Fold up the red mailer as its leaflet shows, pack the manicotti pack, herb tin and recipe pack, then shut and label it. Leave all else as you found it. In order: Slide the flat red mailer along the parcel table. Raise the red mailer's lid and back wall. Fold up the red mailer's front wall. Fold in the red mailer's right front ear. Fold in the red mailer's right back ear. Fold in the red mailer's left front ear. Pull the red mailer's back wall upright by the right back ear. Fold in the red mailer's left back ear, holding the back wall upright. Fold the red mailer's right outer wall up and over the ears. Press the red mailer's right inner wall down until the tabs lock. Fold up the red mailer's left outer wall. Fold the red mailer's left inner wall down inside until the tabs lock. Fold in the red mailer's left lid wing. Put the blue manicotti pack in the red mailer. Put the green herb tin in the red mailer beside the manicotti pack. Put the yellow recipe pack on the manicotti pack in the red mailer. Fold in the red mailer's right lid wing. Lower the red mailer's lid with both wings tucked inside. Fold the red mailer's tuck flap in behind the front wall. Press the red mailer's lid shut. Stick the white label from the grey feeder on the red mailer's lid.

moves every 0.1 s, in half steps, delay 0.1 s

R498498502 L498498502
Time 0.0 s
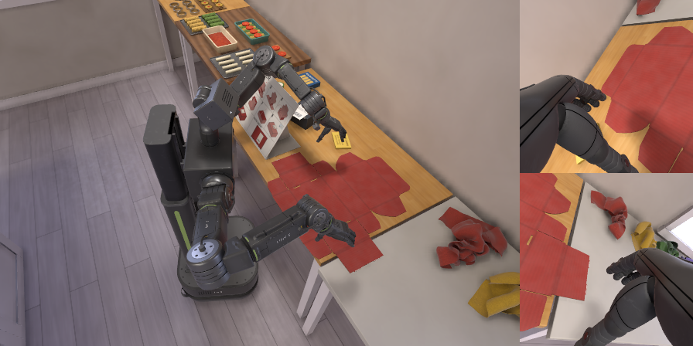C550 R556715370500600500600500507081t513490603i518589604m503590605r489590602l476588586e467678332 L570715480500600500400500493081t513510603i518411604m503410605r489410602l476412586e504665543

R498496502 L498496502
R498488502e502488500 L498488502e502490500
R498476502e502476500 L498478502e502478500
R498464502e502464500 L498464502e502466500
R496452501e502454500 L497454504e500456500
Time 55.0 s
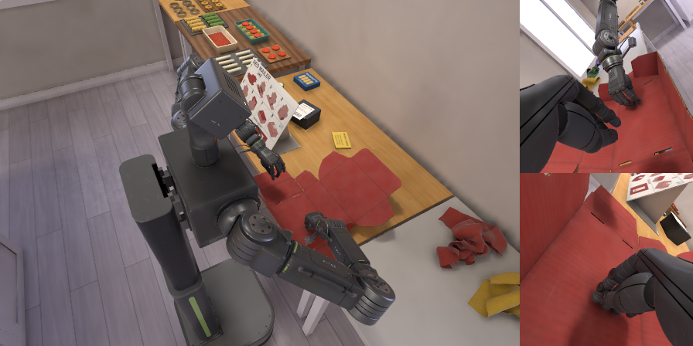C550 R547759403500600507469493595000t512544603i519539604m503539604r490542602l477544592e562683314 L509729445533590470436544563000t510467604i520457606m501456607r490458602l477435592e429658506

R505520497498500500500t504522485i498487494 L418532504478474474500i499501500l500505500
R507518495i499488493 L411542496477464468500l500505500
Rt507524483i499488493 L409550488478456464500t501494498i499504499m500502500l500507500
Rt507529479i499486492m500498500 L414556481480448464500t503479490i498513494m501506497l500510500e524552500
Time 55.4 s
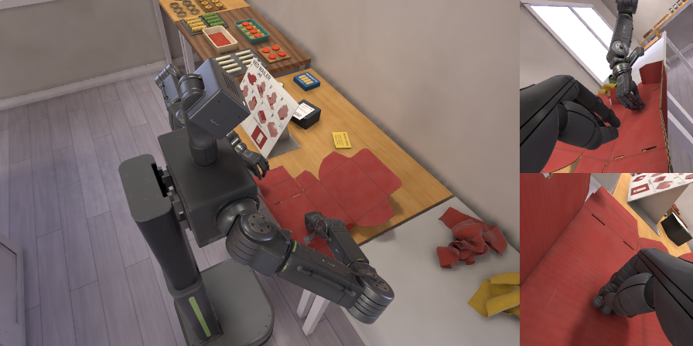C550 R546759404499600507469493595000t511546601i517535602m504534600r490542602l477544592e562683314 L495734445552578464436563545000t511465604i519457606m501456607r490458602l477441592e416663501

L428558473486442467500t506467479i497521489m501510494l500514500e545588500
Rt507528479 L445554466489438470500t506471482i498519490m501508495e545620486
R505518493t504517490i499491495m500501502 L463552459492436474500t505481489i500513494m501506497e535640466
Rt503507498i500497497m499504503 L479544456495440481500t503492495i501506497m501504498e500634443
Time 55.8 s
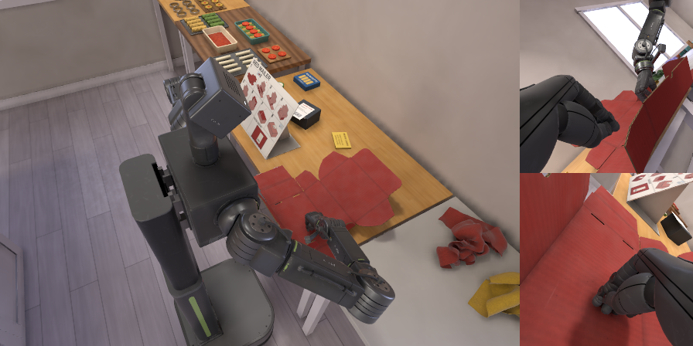C550 R546759404499600507469493595000t511547600i517536603m504534600r490542602l477544592e562682314 L483743441576562480441579517000t510456600i517462604m501457606r490458602l476455592e423681500

Rt502503501i501499498m499506503 L490538455497444485500t502501500i501501500m501502500e453618423
Rt501498502i501502498m499507503 L495530462498452487500t501506501i501498500m501500500e419592408
Rt501500501i500501500 L494520477499466492500i500497501e428556426
Rt500494502i499501501m499504503
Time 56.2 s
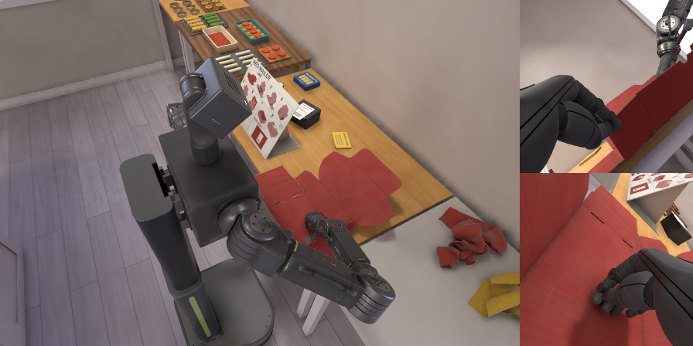C550 R547760403500600507469493595000t512549601i519538602m503537601r490542602l477544592e562682314 L482749435584554505447584497000t510460601i519461604m502457606r490458602l477456592e414698486

Rt502509494i498492498m500499501
Rt502504497i499495499m500501502 Lm500501500
Rt500494502i499502502m500504503
Rt504518487i497492497m500497499
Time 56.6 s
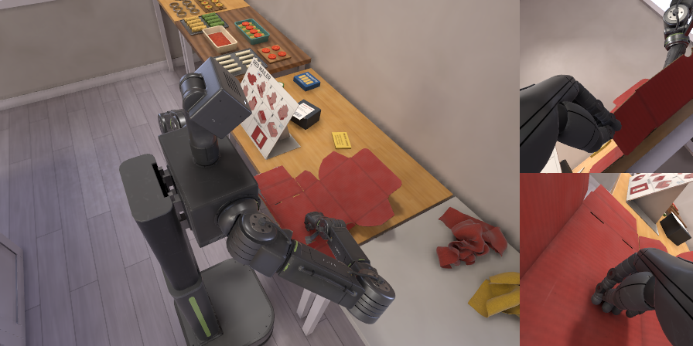C550 R547760404500600507469493595000t513549601i519535601m504537602r490542602l477544592e562682314 L481750435584553509447585494000t510462601i519462604m502457606r490458602l477456592e412699484

Rt504521485i497490496m501496499 Lt501501501
Rt504516489i498491497m501499500 L503500496
Rt504508495i499494498m500501501 L503502496t500501501i501497501m501501499
Rt503511493i499492496m500501501
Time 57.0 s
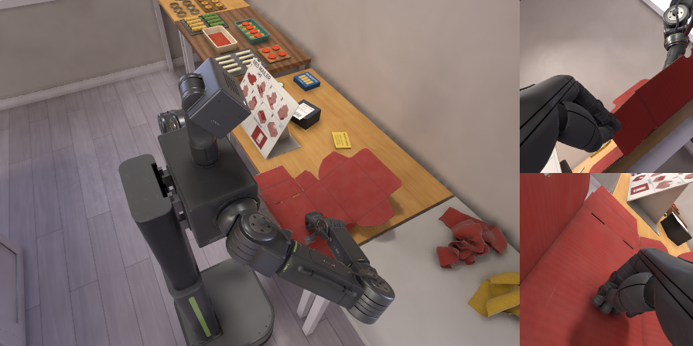C550 R546759403500600507469493595000t512551599i518536603m504534601r490542602l477544592e562682314 L481750435584553509447585494000t510462601i519462604m502457606r490458602l477456592e412699484

Rt502497502i499501500m499506503 Lt500502500
Rt502494503i500502501m499507504 Lm500502499
Rt505515491i499491495m500501501
Rt504512493i500493496m500502501
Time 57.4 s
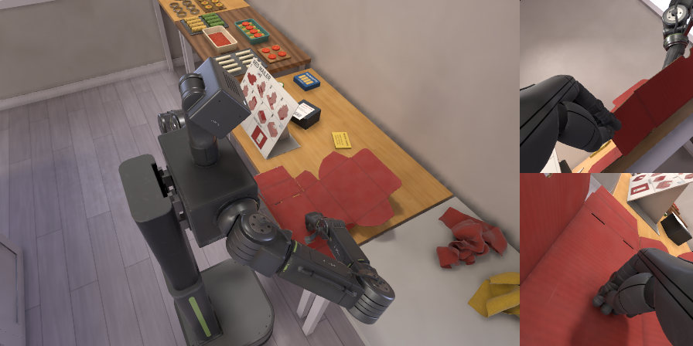C550 R546759403499600507469493595000t511549600i517535603m504533600r490542602l477544592e562682314 L481750435584553509447585494000t510462601i519461604m502457606r490458602l477456592e412699484

Rt503506498i500497497m499504502
Rt502500502i501500498m499506502 Lm501502499
Rt501495504i502502499m498507503
Rt500488505i502506501m498508503
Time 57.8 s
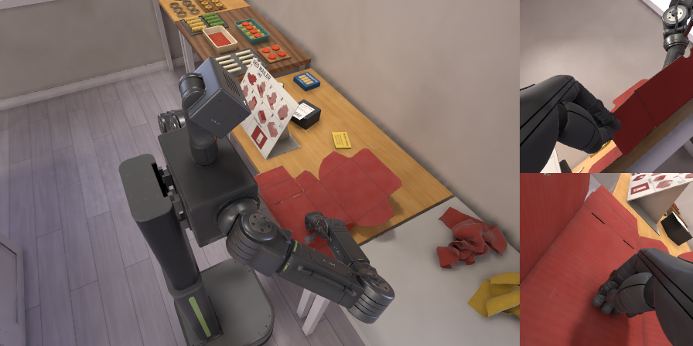C550 R546760404500600507469493595000t511551600i518535601m504535601r490541602l477544592e562683314 L481750435584553509447585494000t510462601i519462604m502458606r490458602l477456592e412699484

Ri501505502m499506503 L507502497500496500500
Rt501497501i500500501m499503502 L532520491499480504500e491536462
Rt503511493i499492498m500499500 L561538489498462510500e483564424
L582540494498464510500e484566418
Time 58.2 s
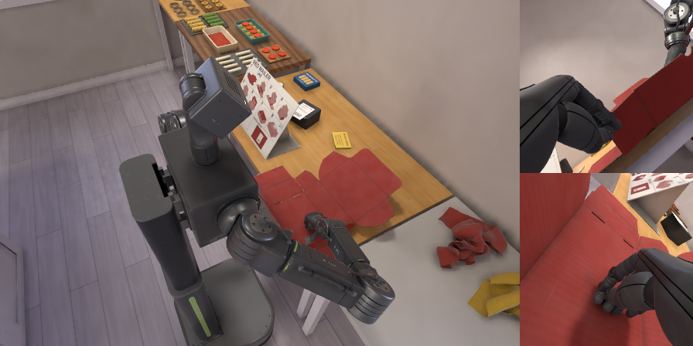C550 R547760404500600507469493595000t511551600i518536601m503537601r490541602l477544592e562683314 L484752434583554514447584491000t510462601i519461604m502458606r490458602l477456592e411704479

Rt507522481i499486493m501496498 L586526507500480510500e490544441
Rt508521482 L579506524500510510500e498502498
Rt508521483i500487493m500497500 L571492535498536512500
Ri499487493 L559484533498554512500
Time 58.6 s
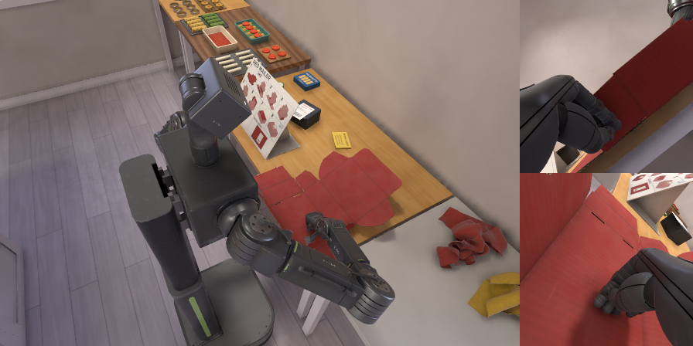C550 R547760404500600507469493595000t511553597i517534601m504535600r490541602l477544592e562683314 L498756436579558520443581486000t510462601i519461604m502458606r490458602l477456592e410707475

Rt506519484m500496499 L552482528500560514500
Rt505517486m500498500 L544484518501562514500
Rt503512492i499491495m499501500 L537486509501562516500
Rt502505499i500495497m499503501 L534488502503562517500
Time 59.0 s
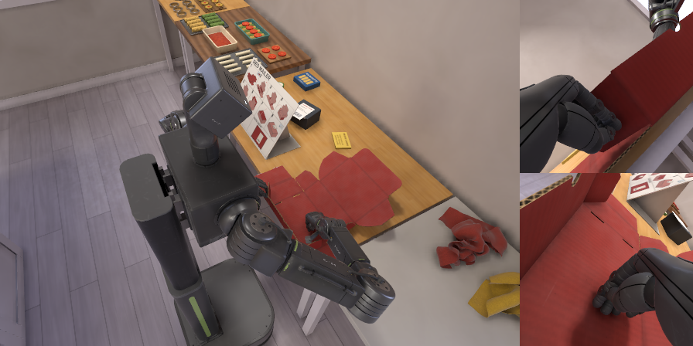C550 R547760404500600507469494595000t512555596i517534601m504533600r490541602l477544592e562682314 L506754440576565492436576507000t510463601i519461604m503458606r490458602l477456592e416697488

Rt502495504i501501500m498506503 L533488496505562517500
Rt501487507i502506503m498508504 L532490490507562518500
Rt501486507i503507503m498509504 L531492483509560516500
Rt500486506 L529496477511560516500
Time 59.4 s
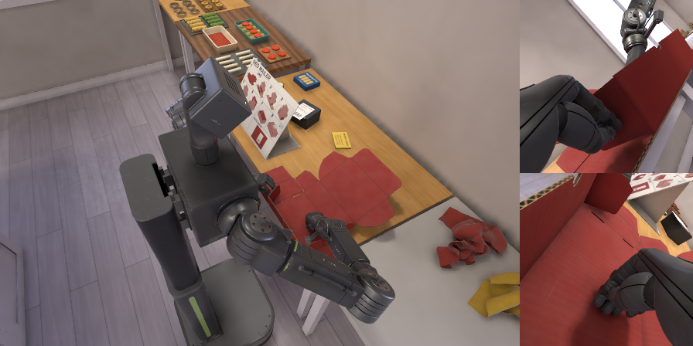C550 R547760404500600507469494595000t510553599i517534601m503535601r490541602l477544592e562682314 L512752438562572468436569533000t510463601i519461605m503458606r490458602l477456592e425691496

Ri503506502m498507503 L528498470512560514500
Rt499485505i503508502m498507503 L525502462512562512500
Rt499488504i503506502m498506503 L522508455510562510500i501497501
Rt500495503i502503502m499504503 L514516444509564508500
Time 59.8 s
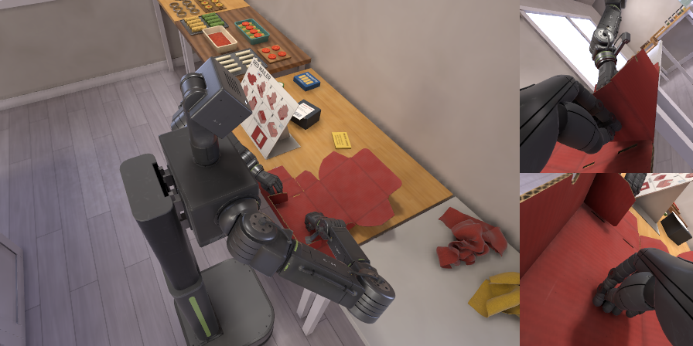C550 R547760404500600507469494595000t511551599i518536600m503536600r490541601l477544592e562683314 L516752433542579455448562558000t510463601i519462604m503458606r490458602l477456592e443685501

Rt502509495i499495499m499500501 L507522440507562507500
Rt505521484i499489496m501496499 L502518456505544505500
Rt502504497i499499501m500501502 L499508482505520505500
Rt505516486i498490496m500496499 L496490524505486505500
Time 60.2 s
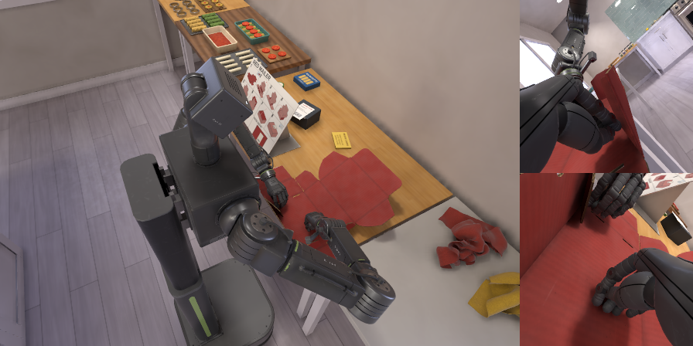C550 R547760404500600507469493595000t511558595i518534600m503536601r490541601l477544592e562683314 L517755424524581447467558574000t510463601i519462604m503458606r490458602l477456592e460683501

Rt506513489i499488494 L492476557506460511500
Rm500497498 L483472572504446521500
L472476568501444531500
Rt504513489i498487494m500499500 L461484558495448538500
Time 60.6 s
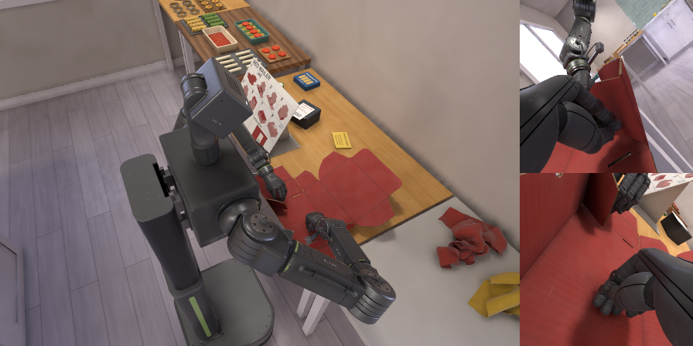C550 R547760403500600507469494595000t513558594i517534601m504533600r490541602l477544592e562682314 L515752434527585455447552567000t510463601i519461604m503458606r490458602l477456592e446678504

Rt504510492i499490495m499500500 L458490553493454541500t500500501
Rt503503497i500495498m498502501 L486484556501466541500
Rt503490505i501503502m498505503 L524474561514480537500
Rt502487506i502506503m498506503 L562470550530502528500i500499500
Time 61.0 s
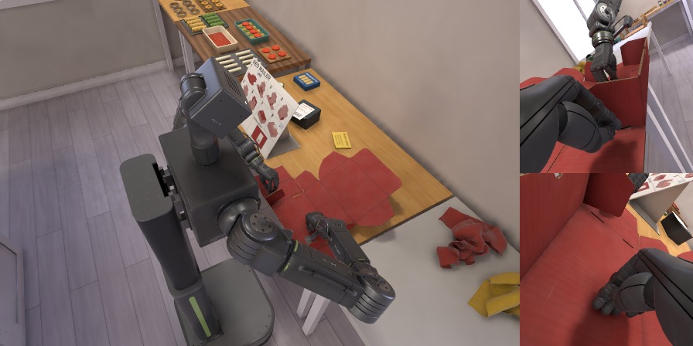C550 R547760404500600507469494595000t509558594i516532601m504534600r490541602l477544592e562682314 L509750444517590460421537549000t510463602i519461605m502458606r490458602l477456592e440669506

Rt502481508i503510505m497508504 L584472531539520521500
Rt501481507i503511504m497509504 L587482503542532514500
Rt500483506 L581492480539538507500e667420461
Rt500483507m496510505 L571506454534536502500e650454447
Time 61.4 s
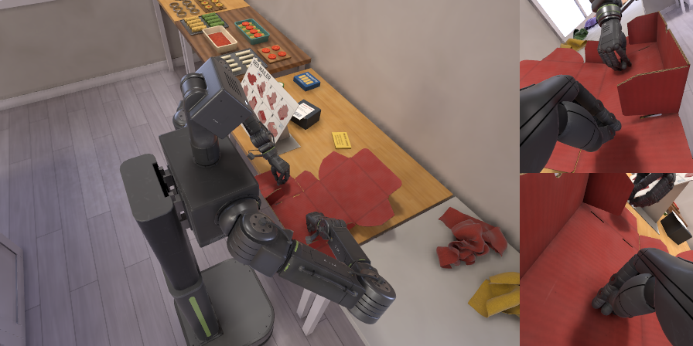C550 R547760403500600507469494595000t511554593i517533602m505532599r490542602l477544592e562682314 L522746449503598478424516562000t510463602i519462604m502458606r490458602l477456592e468652504

Rt499483507i503511504 L564518426527530497500e637482437
Rt499483507 L560532405519522495500e631508428
Rt498482507i504512505m495512506 L553544396511516494500e617526423
L543550406507510493500e594542431
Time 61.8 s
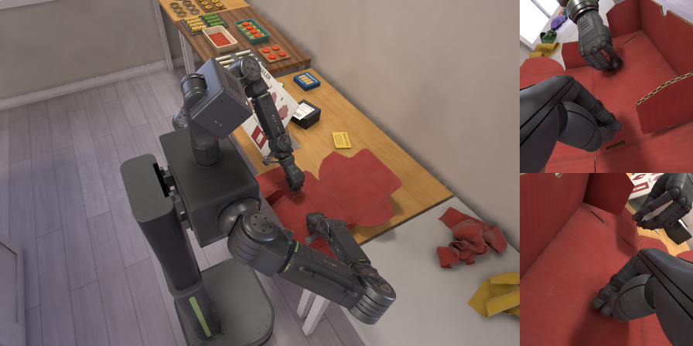C550 R547760403500600507469494595000t511552592i517533602m505531597r490542602l477544592e562682314 L534750437501600494436505577000t510463602i519462604m502458606r490458602l477456592e491651493

Rt497483508 L529552430
Rt497483509i505512505 L516548458
Rt496483509m494513506 L505540481
Ri506512505 L501530494
